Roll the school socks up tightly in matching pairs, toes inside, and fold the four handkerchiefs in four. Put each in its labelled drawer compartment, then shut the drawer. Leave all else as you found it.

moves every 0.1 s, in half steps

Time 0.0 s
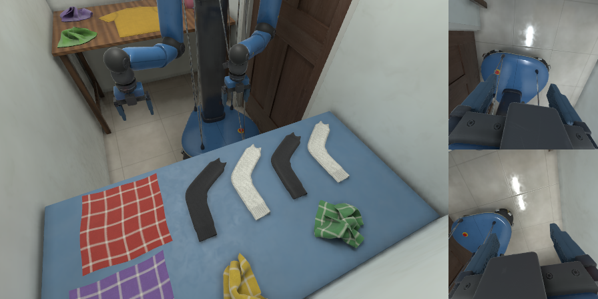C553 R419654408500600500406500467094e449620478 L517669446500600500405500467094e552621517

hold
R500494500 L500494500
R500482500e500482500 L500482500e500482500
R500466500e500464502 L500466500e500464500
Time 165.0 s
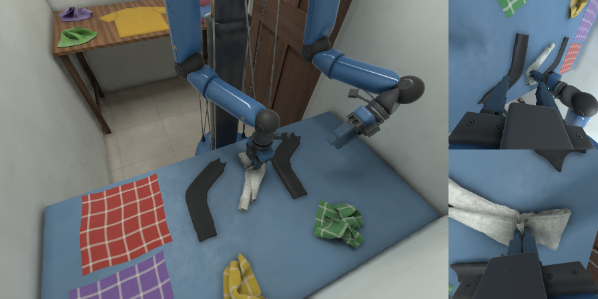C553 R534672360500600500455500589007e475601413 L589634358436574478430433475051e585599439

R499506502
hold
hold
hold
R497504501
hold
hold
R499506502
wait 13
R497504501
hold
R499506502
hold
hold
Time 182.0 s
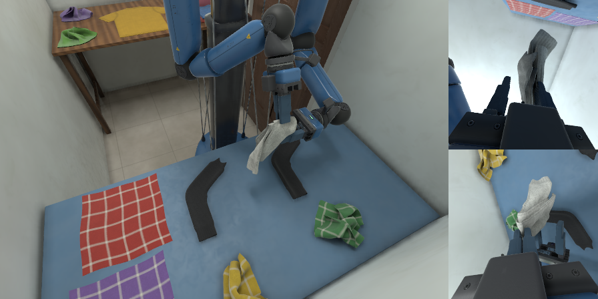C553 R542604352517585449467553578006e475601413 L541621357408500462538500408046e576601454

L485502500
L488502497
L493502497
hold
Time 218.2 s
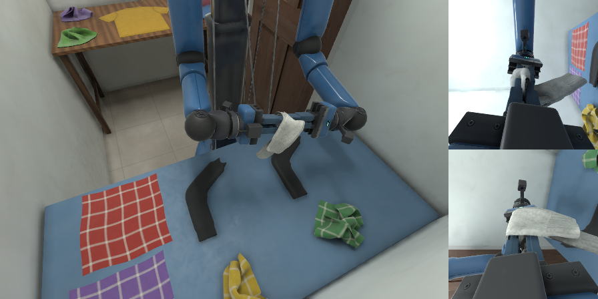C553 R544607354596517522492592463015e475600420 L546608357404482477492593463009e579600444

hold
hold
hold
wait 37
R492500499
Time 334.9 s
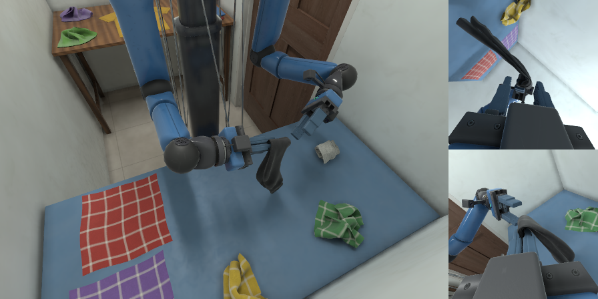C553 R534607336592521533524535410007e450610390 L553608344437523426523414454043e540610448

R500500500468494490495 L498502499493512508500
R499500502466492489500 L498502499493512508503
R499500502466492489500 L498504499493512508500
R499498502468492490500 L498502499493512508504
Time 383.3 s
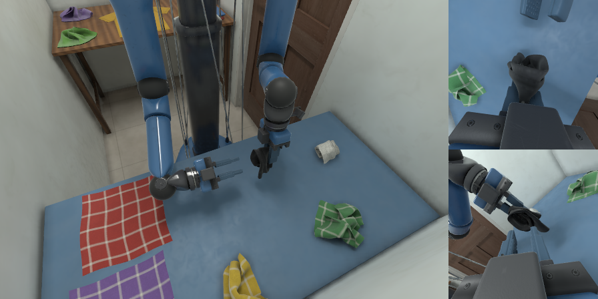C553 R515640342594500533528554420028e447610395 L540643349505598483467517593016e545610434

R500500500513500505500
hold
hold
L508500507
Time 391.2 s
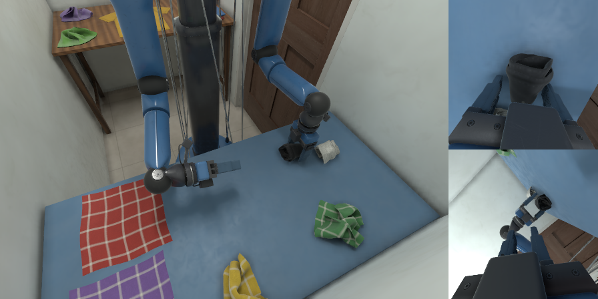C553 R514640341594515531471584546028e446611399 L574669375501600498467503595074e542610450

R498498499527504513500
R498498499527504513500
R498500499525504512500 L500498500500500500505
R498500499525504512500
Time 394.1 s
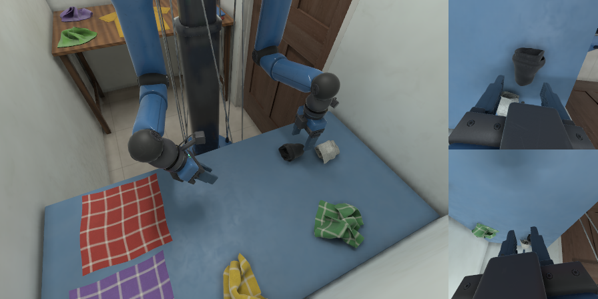C553 R494644333559580512452523584028e445611403 L574652375501600497469503595068e543610449

R473504487496508528500 L498482506502516501500
R472506489496506528500 L499482508502516501492
R472504489496506528500 L498482512502516501500
R473504487496508528500 L497484514502516501493
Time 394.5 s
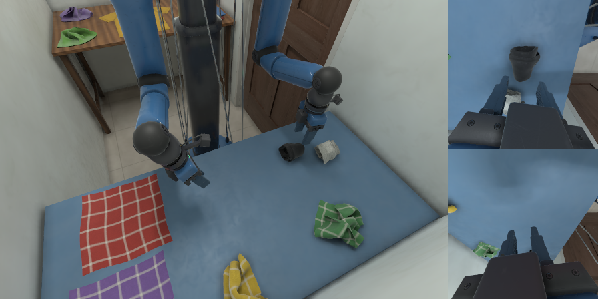C553 R487645330541591507452515587028e446611401 L573648377500600498481502598052e543610449

R473504487497508529500 L496484516500516500500
R470504489498508527500 L496484516500516500492
R470504489496508528500 L495486518502516501500
R473504487496508528500 L497488520502516501494
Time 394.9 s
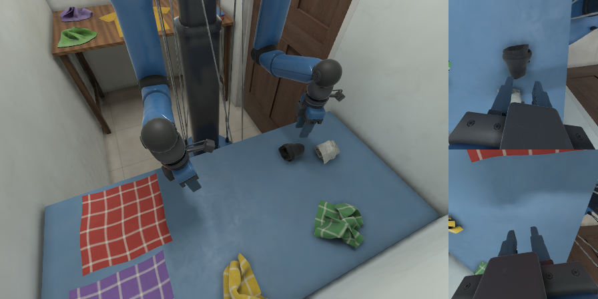C553 R481646327520598503456507589028e446611399 L573644381500600499494501600037e542610451

R476504489496506526500 L497488518500514500500
R478504491498506523500 L496490516500512500497
R481502493497504518500 L497494514500510500500
R487500495498502512500 L498496510500506500500
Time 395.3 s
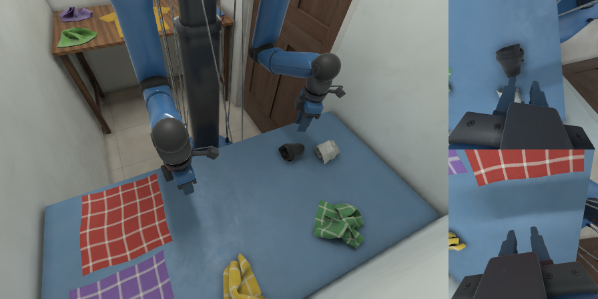C553 R476647325503600500459501591028e447610397 L572642384500600499504501600028e540610454

R494500498500502506500
hold
L500500500
hold
hold
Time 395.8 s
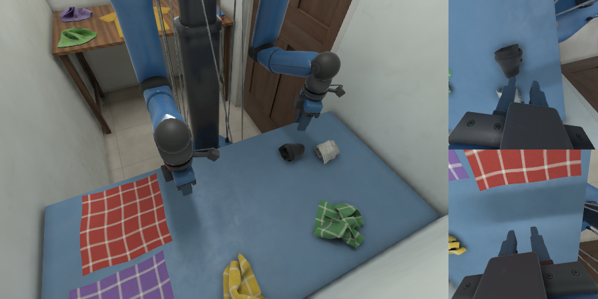C553 R475647325500600500460500592028e448610396 L572642385500600499504501600028e540610454

hold
B500498500
B499492500
B497484499
B495476499
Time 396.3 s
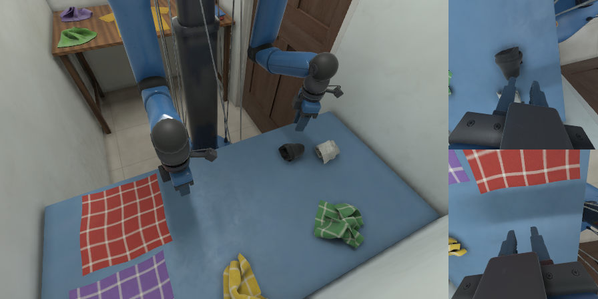C553 R472646324500600500460500592028e444610396 L569643384499600499505501600028e536610453

L492496499501502498500 B494468498
L494498500 B493462498
B493457498
B492453498
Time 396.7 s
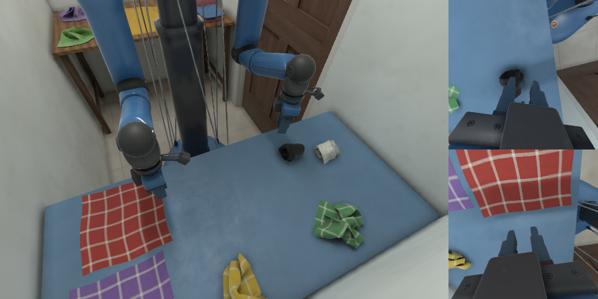C553 R454647321500600500460500592028e427610393 L551642381500600499506501600028e520610450

B491450498
B491449497
B491449497
B491451498
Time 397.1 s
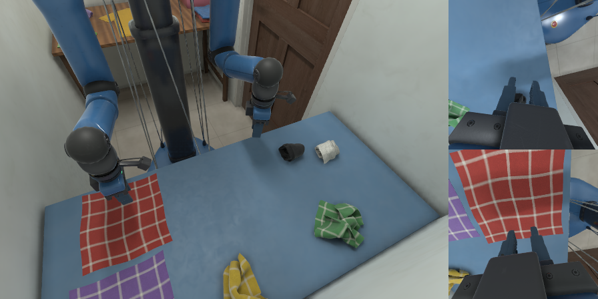C553 R434647318500600500461500592028e405610389 L531642377500600499507501600028e498610446

B491454498
B492458498
B494463498
B495470498
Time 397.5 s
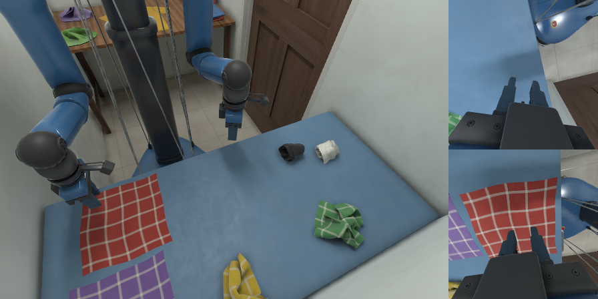C553 R411647314500600500462500592028e385610387 L509642373500600499507501600028e479610442

B496478499
B497486500
hold
hold
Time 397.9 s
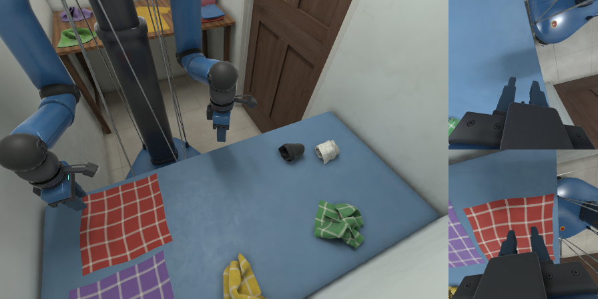C553 R403647313501600500462500592028e378610386 L502642371500600499508501600028e472610441

L504500501
hold
hold
hold
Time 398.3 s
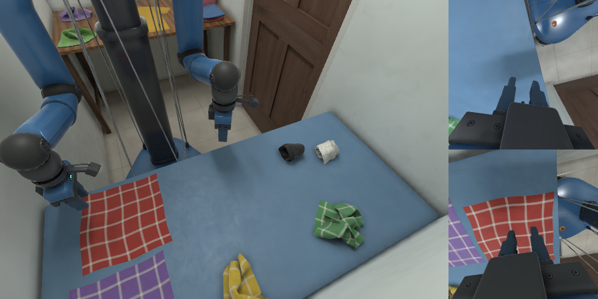C553 R405647313500600500462500592028e379610386 L503642372500600499508501600028e472610441

R499500496 L493500491500498500500
R504500489 L487502478500496500500
R504502482 L481502465500494500500
R504504478 L473504456500492500500
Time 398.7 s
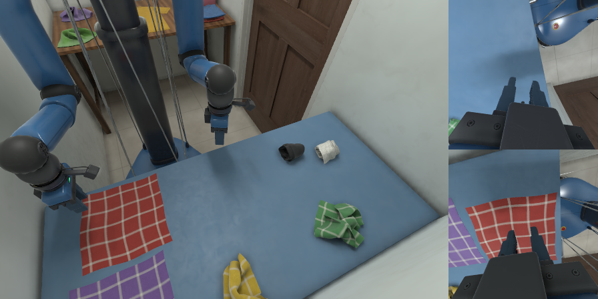C553 R405647311500600500462500592028e379610384 L499643367500600499505501600028e474610439

R503506474 L468504448500490500500
R504504470 L463504444500490500500
R504504472500502500500 L463504442500490500500
R506506472 L463504442499488502500
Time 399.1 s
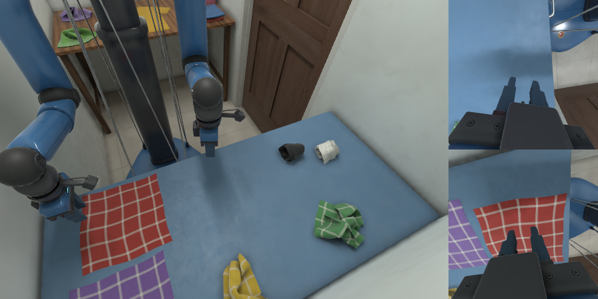C553 R405648305500600500462500593028e381609378 L491644355501600500497500600028e478611430

R506508472 L465506443499488502500
R504506472 L465508443500490500500
R503508474 L465510443500490500500
R503508474 L465510443499488502500
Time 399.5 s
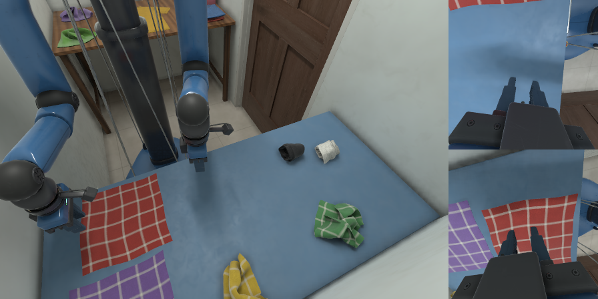C553 R406650299500600500463500593028e382608373 L484645344501600500489500599028e478610418

R503508474 L465510443499488502500
R503508474 L465510443500490500500
R505508474 L464510440500490500500
R505508474 L461510437498490499500
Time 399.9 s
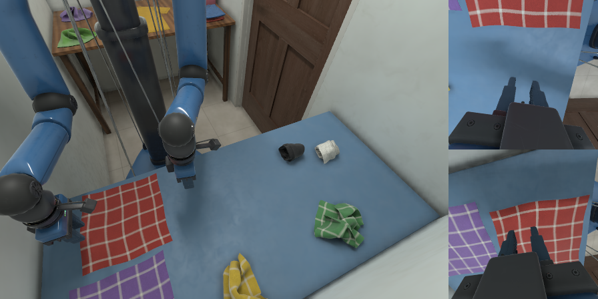C553 R407652293500600500463500593028e384607368 L475648329501600501480500598028e477608406

R503508474 L459512436497490501500
R501508473 L456514433499490502500
R501510475 L457514431500492500500
R502510475 L458516434498492499500
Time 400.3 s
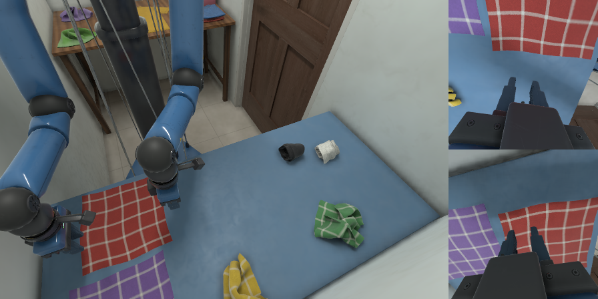C553 R408654287500600500463500593028e385605363 L466651314501600501473500596028e474603393

R502512475 L464520440497490501500
R502514475 L471522445499490502500
R504516478 L480524455500490500500
R505522481 L489530464498492499500
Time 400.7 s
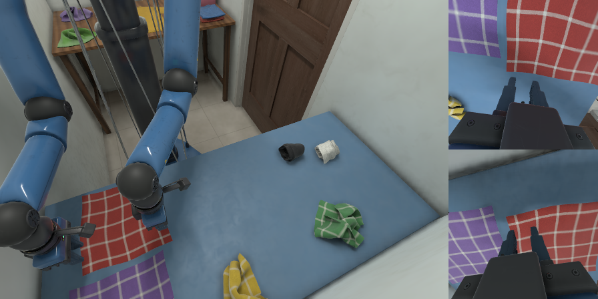C553 R408658281500600500463500593028e386603358 L459657302500600501465499594028e471597381

R505532485 L498538476
R506540489 L504542484499498502500
R505538493 L505538491
R502530494 L504530495
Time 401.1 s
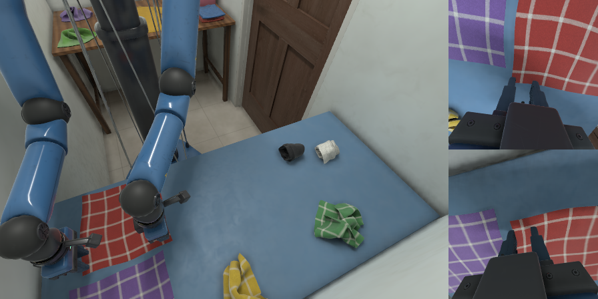C553 R409665279500600500463500593028e387602355 L459665298500600501463499593028e470594376

R501516498 L501516498498500499500
R500504500 L500504500
hold
hold
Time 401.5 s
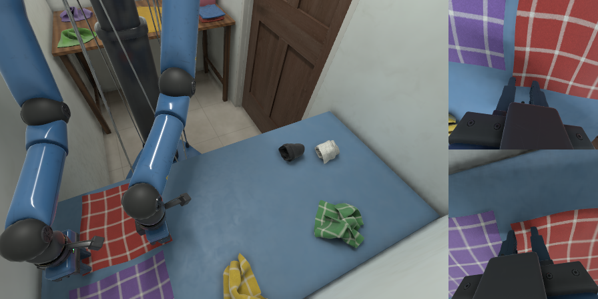C553 R410668278500600500463500593028e387602354 L459668298500600500463500593028e470594375

hold
hold
R499506502500502500500 L498506499
R499514504500502500503 L497514501500500500503
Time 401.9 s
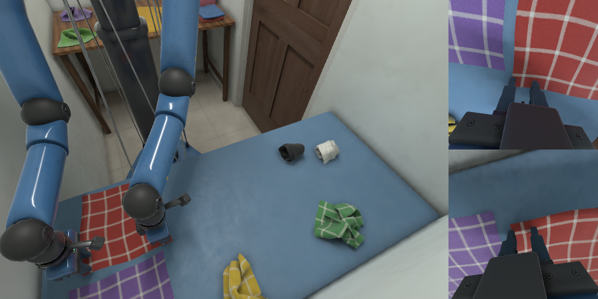C553 R410669278500600500463500593028e387602355 L459669298500600500463500593028e470593375

R499516504 L497516503
R499514504 L497514503
R499508504 L497508501
hold
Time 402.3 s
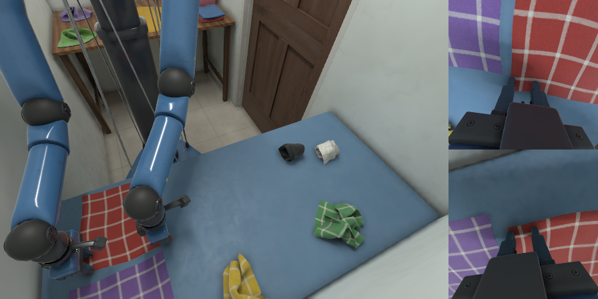C553 R409672279500600500463500593031e387602355 L458672298500600500463500593031e470593375

L500500500
R500500500
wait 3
R500500500 L500502500
R500502500 L500506500
L499506502
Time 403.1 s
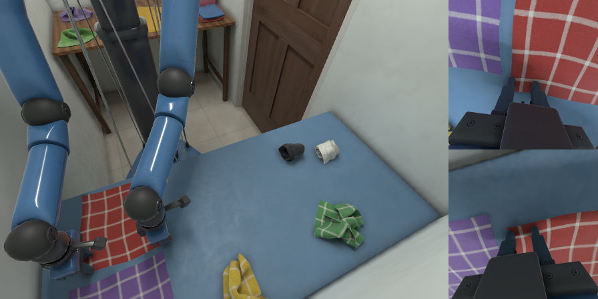C553 R409672279500600500463500593031e387602355 L458672298500600500463500593031e470593374

R500502500 L500506500
R500502500 L500508500
R500502500 L499510502
R500504500500500500494 L499508502500500500490
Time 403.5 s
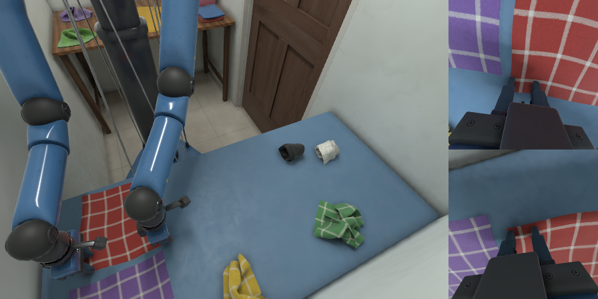C553 R409672279500600500463500593031e387602355 L458673298500600500463500593031e470592374

L499508502500500500490
R501504498 L499508502500500500490
hold
L499506502
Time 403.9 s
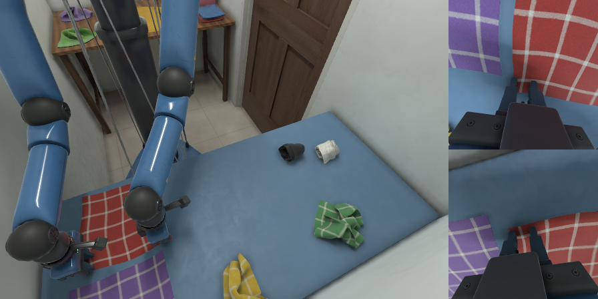C553 R409673279500600500463500593025e387602355 L458673298500600500463500593022e470592374

R500506500 L502506501500500500503
R500506500500500500490 L502508501502500501496
R500504500500500500490
R500504500500500500504
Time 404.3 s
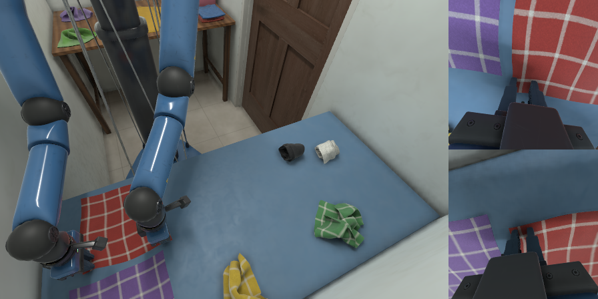C553 R409673279500600500463500593015e387602355 L458673298500600500463500593024e470592374

R500506500 L500506500
hold
L499508502500500500500
R500506500502500501497 L499508502500500500493
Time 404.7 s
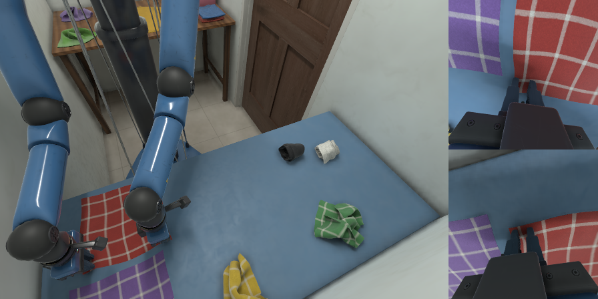C553 R409673279500600499463500593015e387602355 L458673298500600500463500593018e470592374

hold
L502506501
hold
hold
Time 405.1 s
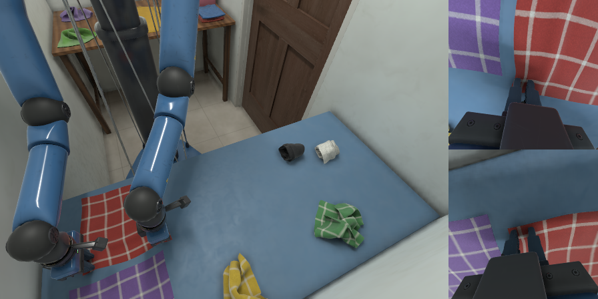C553 R409673279500600500463500593019e387602354 L458673298500600500463500593011e470592374

L499508502
R499504502500500500490
hold
R499506502501500498497 L501508503500500500494
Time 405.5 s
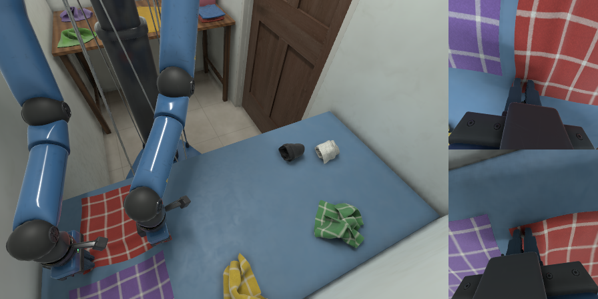C553 R410673279500600500463500593003e387602355 L458673298500600500463500593011e470592374

L501508503500500500494
R499506502502500501506 L501506503502500501494
hold
L502508501
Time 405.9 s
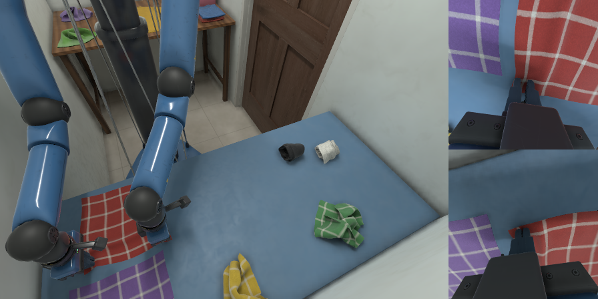C553 R409673279500600500464500593002e387602355 L458673298500600500463500593011e470592374

hold
hold
R498506499500500500497 L499508502500500500506
hold
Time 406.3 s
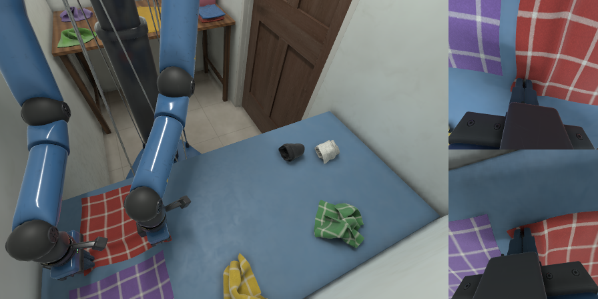C553 R409673279500600500463500593006e387602355 L458673298500600500463500593004e470592374

hold
R499506502502500501507
hold
hold
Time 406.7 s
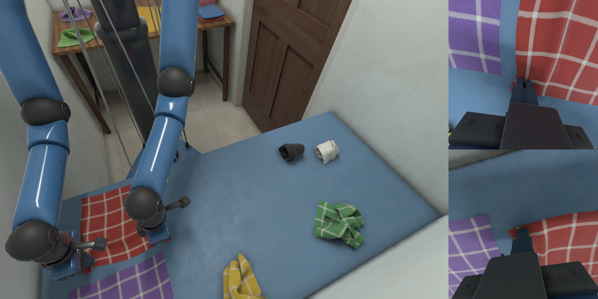C553 R409673279500600500464500593000e387602355 L458673298500600499463500593004e470592374

R499506502500500500500
hold
hold
R500506500502500501495 L499508502502500501495
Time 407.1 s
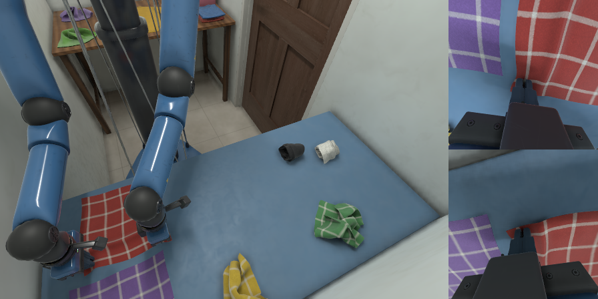C553 R409673279500600500464500593004e387602355 L458673298500600500463500593004e470592374

hold
hold
hold
hold
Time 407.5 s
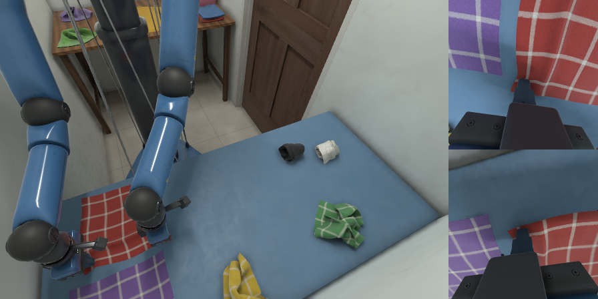C553 R409673279500600500464500593000e387602354 L458673298500600500463500593000e470592374

hold
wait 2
R499498502500500500510 L501500503500500500510
R499490502500500500512 L501490503500500500512
R500480500 L500480500
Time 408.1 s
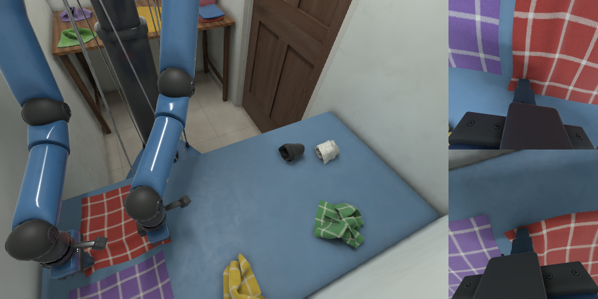C553 R409672279500600500464500593000e387602355 L458672298500600500463500593000e470593375

R499474502500498500531 L499474502501500498531
R497482509 L497482509
R492492516500500500534 L492492516500500500539
R489496526 L489498524
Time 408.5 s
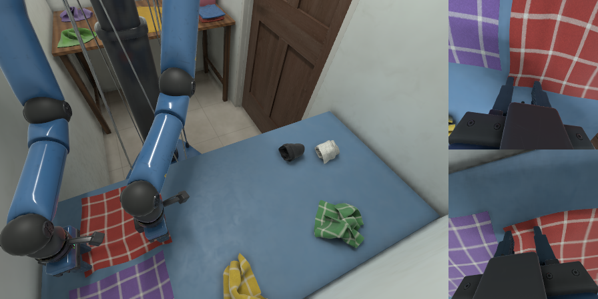C553 R409668281500600500463500593045e386603358 L458668300500600500463500593042e470595377

R489500530500500500511 L489500526500500500514
R493508521 L493506519
R497514508 L497514508
R500518500 L500518500
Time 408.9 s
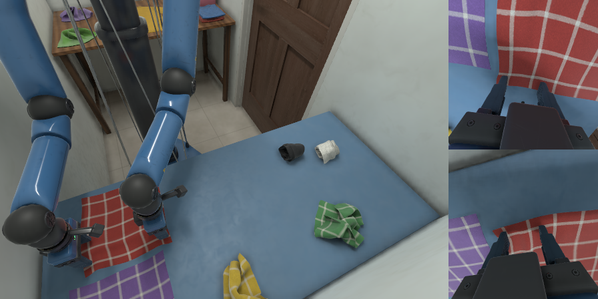C553 R407669285500600500463500593056e385605362 L456669304501600500463500593056e470597381

R501518498 L501518498
R500510500 L500512500
hold
hold
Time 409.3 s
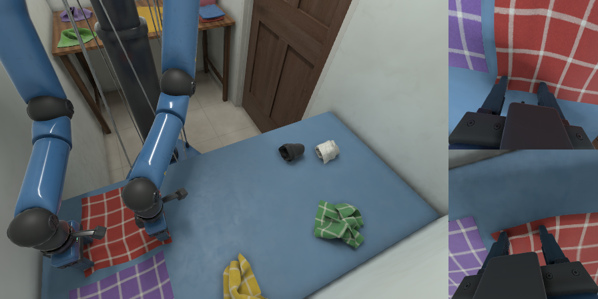C553 R407672285500600500463500593056e385605362 L456672304500600500463500593056e469597381

hold
R500500500
R500502500
R500504500 L500504500
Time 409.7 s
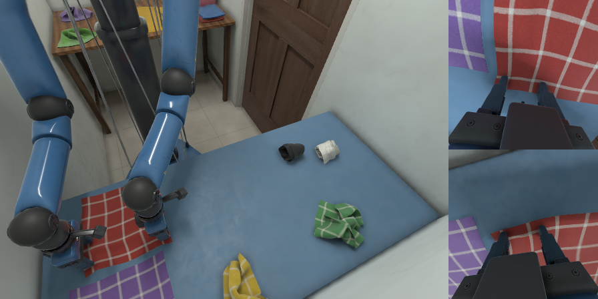C553 R407672285500600500463500593056e385605362 L456672304500600500463500593056e469597381

R500504500 L500506500
R500504500 L500506500
L500506500
hold
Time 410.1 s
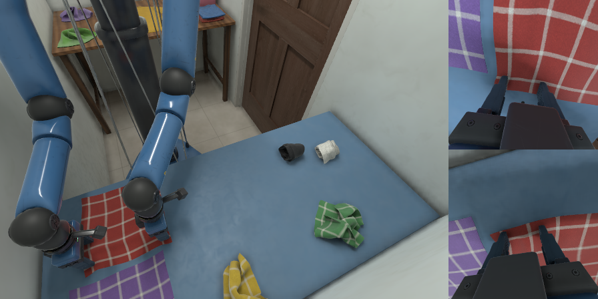C553 R407673285500600500463500593056e385605362 L456673304500600500463500593056e469597380

R501504498502500501490 L500506500500500500490
R501504498502500501490 L500506500500500500490
R500506500500500500490 L500506500500500500490
hold
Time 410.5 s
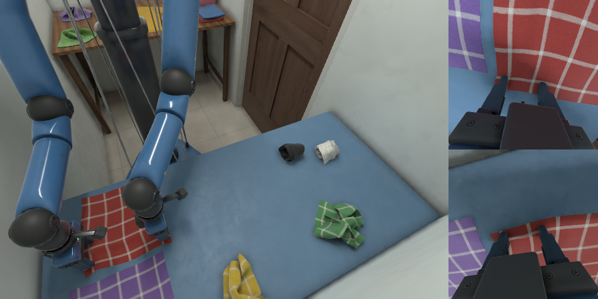C553 R407673285500600500463500593056e385605361 L456673304500600500463500593056e469597380

R500504500
hold
R500504500500500500503
hold
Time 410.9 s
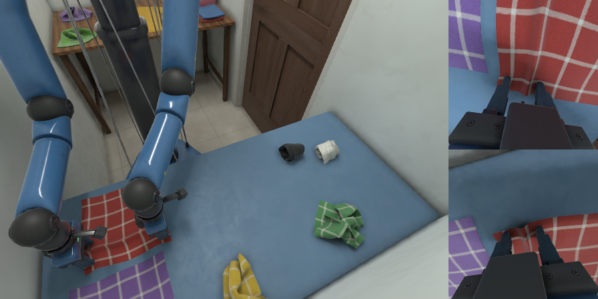C553 R407673285500600500463500593046e385605361 L456673303500600500463500593046e469597380

R500504500501500498494 L502506501500500500493
hold
R500504500502500501490
R500504500502500501490
